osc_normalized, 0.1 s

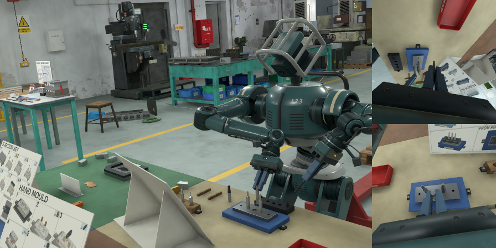R 396 65 115, 71 7 -70, 11 -99 0, 9. L 423 286 210, 39 -47 -79, 91 5 42, 5. Base. Camera 1513 945 703, -65 -72 -23, -73 68 -9

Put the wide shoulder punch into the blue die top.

[0.001, 0.004, -0.011, 0.000, 0.000, 0.000, 1.00, 0.000, 0.000, 0.000, 0.000, 0.000, 0.000, 1.00, 0.000, 0.000, 0.000]
